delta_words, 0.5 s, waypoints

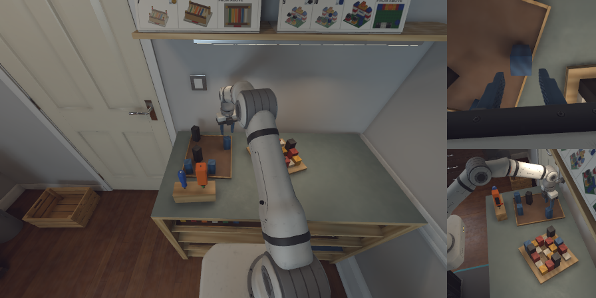R 21 618 729, 1 100 0, 95 -1 31, 47. Base. Camera 755, 0 72 69, 100 0 0

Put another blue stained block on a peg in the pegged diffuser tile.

R left 1 down 54 away 1 cw 5 B500500500
